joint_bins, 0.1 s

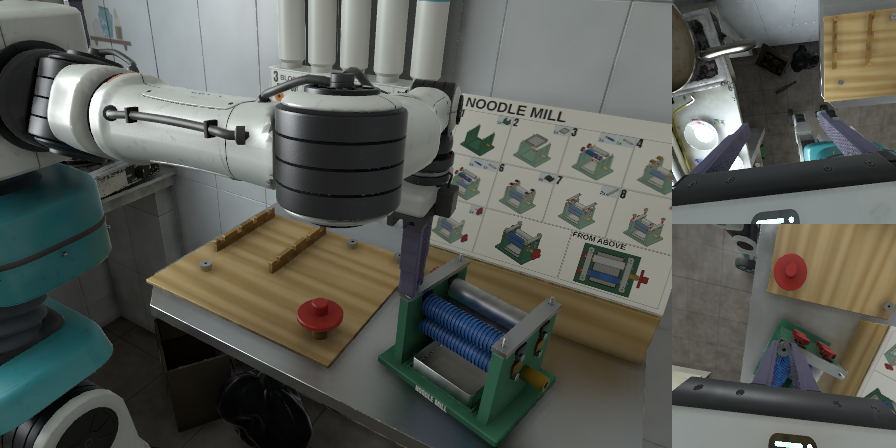R joints 65 100 -71 110 -88 83 -81, 318 -517 171, 0 0 -100, 100 3 0, 23. L joints 132 55 -95 116 -55 105 -115, 331 230 406, 0 0 -100, 0 -100 0, 128. Torso joints 401. Base. Camera -250 -695 578, 77 42 -47, 49 -87 2

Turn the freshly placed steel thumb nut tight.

126 127 130 128 128 128 174 25 128 128 128 128 128 128 128 255 128 128 128 128
